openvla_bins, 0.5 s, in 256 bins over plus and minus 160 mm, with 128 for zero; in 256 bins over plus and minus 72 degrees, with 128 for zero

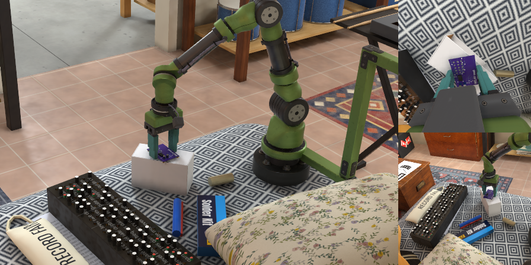R -99 48 1831, -5 87 50, 79 -27 55, 54. Camera 1624, 5 -87 -49

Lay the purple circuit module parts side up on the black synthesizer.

100 130 88 128 127 128 131
